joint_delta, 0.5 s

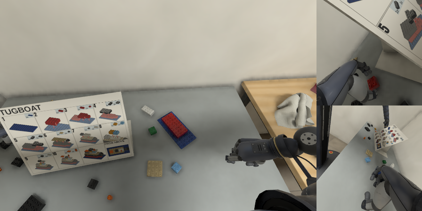R joints 35 104 -81 132 116 -27 -78, 245 -320 113, 0 0 -100, 27 96 0, 22, tips 17 21 106, 17 72 107, 6 43 74, -10 40 66, -21 39 59. L joints 57 71 -92 58 149 -40 -85, 499 548 32, 3 -2 -100, -82 57 -3, 49, tips 15 -15 124, 24 -79 125, 6 -79 126, -10 -40 66, -21 -39 60. Torso joints 723. Base. Camera 124 -10 667, 60 -8 -79, -13 -99 0

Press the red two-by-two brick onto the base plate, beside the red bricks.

R500501501501500499501501t500500500i500500500m500501500r500500500l500500500 L476489522484502498490495t500495500i500504500m500505499r500500500l500500500 T499 B500500500
